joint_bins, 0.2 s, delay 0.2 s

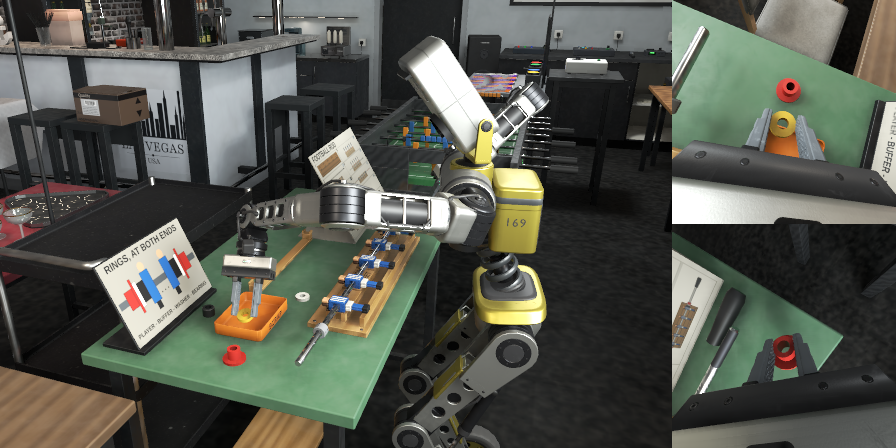R joints 51 146 -99 123 -79 19 28, 117 -593 53, 39 -28 -88, -80 -58 -17, 26. L joints 109 34 -126 81 85 -91 -48, 520 337 80, -1 55 -84, 100 -1 -1, 33. Torso joints 346. Base. Camera 125 1403 740, 16 -91 -38, -98 -17 0

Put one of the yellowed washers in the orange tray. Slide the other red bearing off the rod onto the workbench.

76 121 127 134 163 66 100 0 126 119 127 123 127 123 131 54 127 128 128 128
